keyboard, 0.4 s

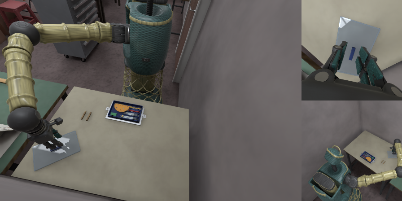R -400 701 237, 1 100 1, 46 1 -89, 35. Base. Camera 776, 8 80 60, 99 -10 0

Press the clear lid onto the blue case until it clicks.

> a13 f20 s11 q1
